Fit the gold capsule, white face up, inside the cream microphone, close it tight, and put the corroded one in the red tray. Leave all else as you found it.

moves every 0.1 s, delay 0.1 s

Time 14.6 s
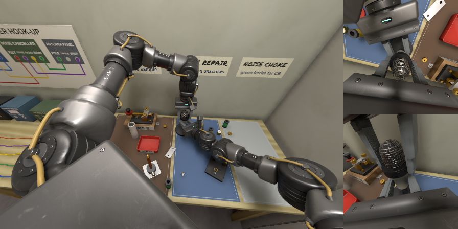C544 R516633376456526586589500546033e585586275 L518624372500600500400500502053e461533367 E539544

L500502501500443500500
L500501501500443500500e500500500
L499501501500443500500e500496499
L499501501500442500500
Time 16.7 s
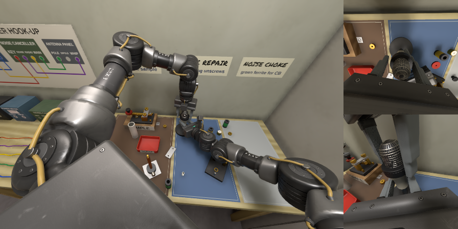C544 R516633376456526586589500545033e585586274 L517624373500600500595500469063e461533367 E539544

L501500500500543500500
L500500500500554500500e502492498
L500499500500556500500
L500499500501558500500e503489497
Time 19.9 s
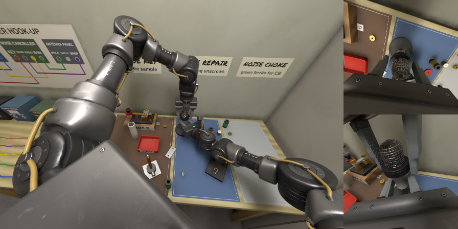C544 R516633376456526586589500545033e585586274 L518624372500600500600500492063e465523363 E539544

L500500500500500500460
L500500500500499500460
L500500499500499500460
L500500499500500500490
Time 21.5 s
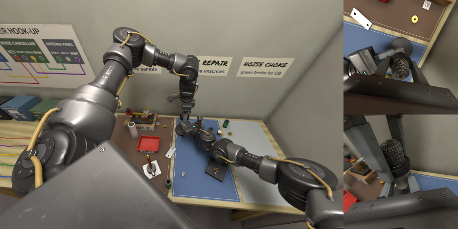C544 R516633376456526586589500545033e585586274 L518624372500600500492500600054e462531366 E539544

L501500501500444499500
L501500501500444499500e497507502
L501500501500443500500e500500500
L501500501500442500500e499499500
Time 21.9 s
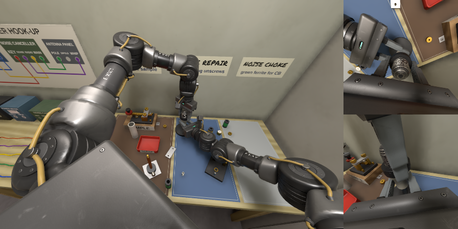C544 R516633376456526586589500545033e585586274 L518624372500600500423500563054e461534367 E539544

L500500501500443499500e500496499
L500500501500444500500
L500500501500443500500
L500500501500443500500e498499500
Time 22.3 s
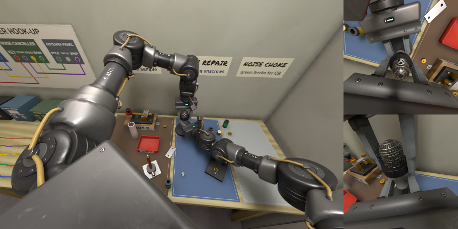C544 R516633376456526586589500546033e585586274 L518624372500600500400500497054e461533367 E539544

L500500501501443500500e500496499
L500500501501443500500
L499500501500443500500e500496499
L499500501500443500500
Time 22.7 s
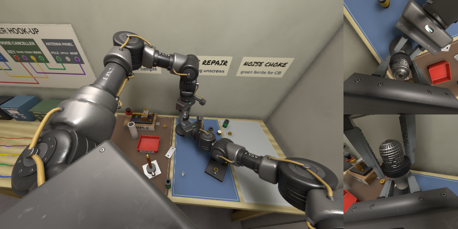C544 R516633376456526586589500545033e585586274 L518623372500600500433500426054e461533367 E539544

L499500501501443500500
L499500501500443500500e500500500
L499500501500443500500e501495499
L499500500500443500500
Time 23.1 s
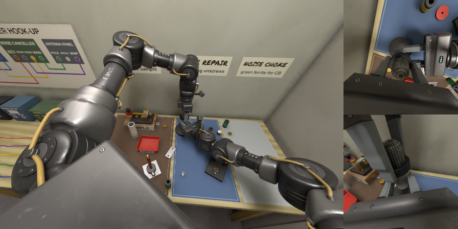C544 R516633376456526586589500545033e585586274 L518624372500600500518500402054e461533367 E539544

L499500500500443500500
L499500500500443500500e499506501
L499500500500444500500e501497499
L499500500500459500500
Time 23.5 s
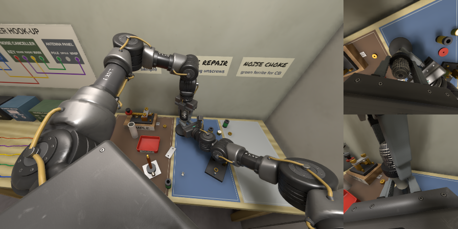C544 R516633376456526586589500545033e585586274 L518623372500600500583500445054e460534367 E539544

L499500500500481500500
hold
hold
L499500500500501501510
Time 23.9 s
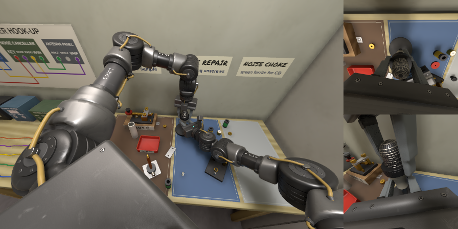C544 R516633376456526586589500545033e585586274 L518623373500600500595500469054e460534367 E539544

hold
hold
hold
L501500499500501500500
L501500499500516500500
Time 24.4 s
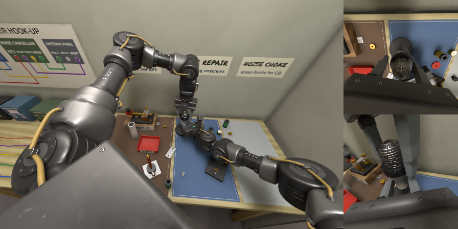C544 R516633376456526586589500545033e585586274 L518623373500600500595500469064e461533367 E539544

L500500499500538500500e502491498
L500499500500553500500
L500499500500556500500
L501500500500557500500
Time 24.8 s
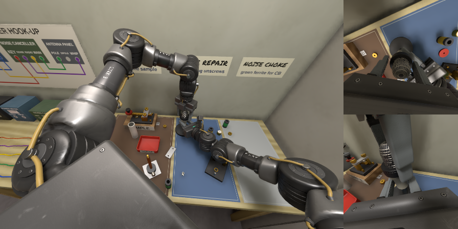C544 R516633376456526586589500545033e585586274 L518624372500600500572500431064e462531366 E539544

L500500500500556500500e503490497
L500500500500557500500
L500500499500557500500e500497499
L500499500500556500500
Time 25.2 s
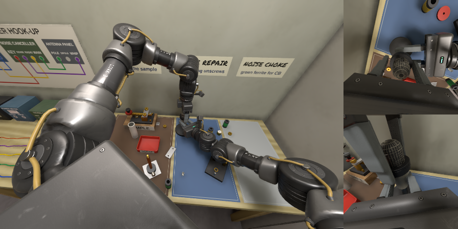C544 R516633376456526586589500545033e585586274 L518624372500600500500500400064e463528365 E539544

L500500500500556500500
L500499500500557500500e501500500
L500500499500557500500
L500500500500558500500
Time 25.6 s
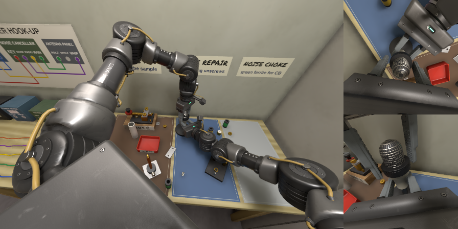C544 R516633376456526586589500545033e585586274 L518623372500600500436500424064e463527365 E539544

L500500500500557500500e499502501
L500500500500557500500
L500500500500556500500
L501499500500556500500e499500500
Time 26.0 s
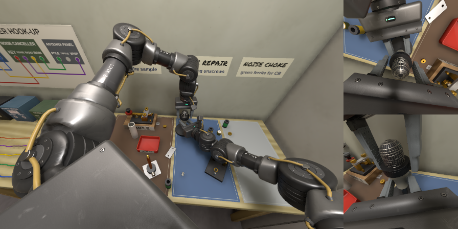C544 R516633376456526586589500545033e585586274 L518624372500600500400500495064e463528365 E539544

L500500499500557500500
L500501500500557500500
L500499500500557500500e498503501
L500499500500556500500
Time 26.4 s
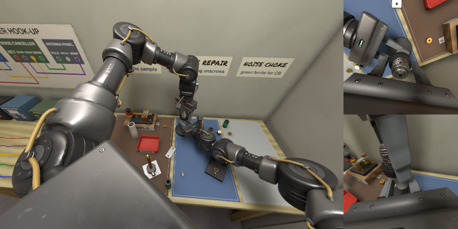C544 R516633376456526586589500545033e585586274 L518624372500600500435500576064e463527365 E539544

L500500500500556500500
L500500500500557500500e499500500
L500500499500557500500
L500500500500557500500
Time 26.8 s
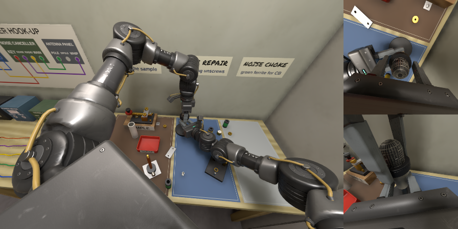C544 R516633376456526586589500545033e585586274 L518623372500600500509500600064e463528365 E539544

L500499500500557500500e499502501
L500500499500557500500
L500501500500557500500
L500500500500556500500
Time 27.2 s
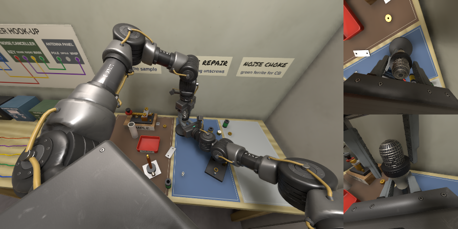C544 R516633376456526586589500545033e585586274 L518623372500600500572500569064e462528365 E539544

L501499500500553500500e506486495
L500500500500541500500e509480492
L500499500500521500500
L500499500500506500500
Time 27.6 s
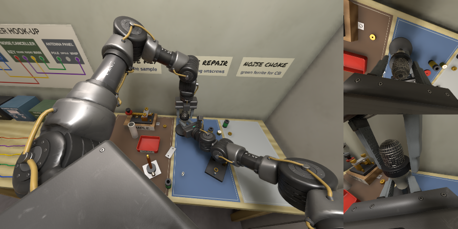C544 R516633376456526586589500545033e585586274 L518624372500600500600500494064e465523363 E539544

L500500500
L500500500500500500460
L500500499500499500460
L500500500500499500460
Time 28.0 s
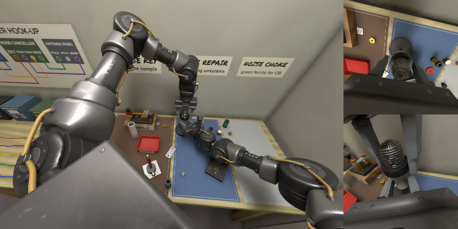C544 R516633376456526586589500545033e585586274 L518623372500600500599500489064e465521363 E539544

L500500500500500500460
L500500500500500500490
L500500500500500500490
L500500500500488500490
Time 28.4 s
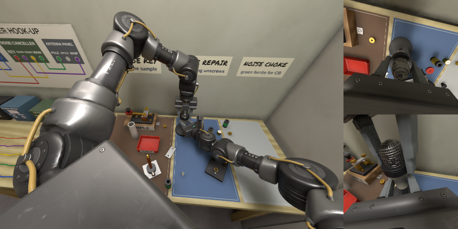C544 R516633376456526586589500545033e585586274 L518623372500600500599500489054e465522363 E539544

L500500500500467500500e495512505
L500500500500450500500
L500499500500444500500
L500499500500443500500
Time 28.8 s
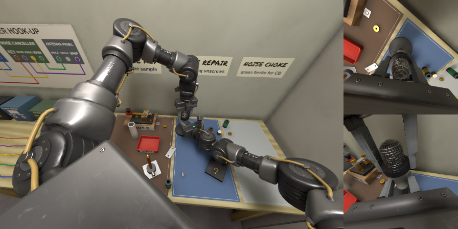C544 R516633376456526586589500545033e585586274 L518623372500600500592500538054e464525364 E539544

L500499500500442500500
L500499500500443500500
L500499500500444500500
L500499500500443500500e498503501
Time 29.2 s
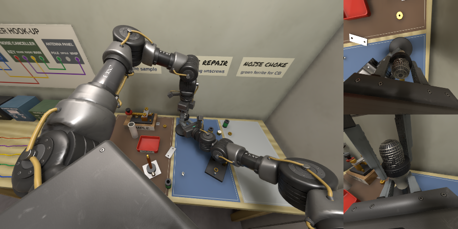C544 R516633376456526586589500545033e585586274 L518623372500600500536500593054e462529365 E539544

L500499500500443500500
L500499500500443500500
L500499501500443500500e497506502
L500498501500442500500
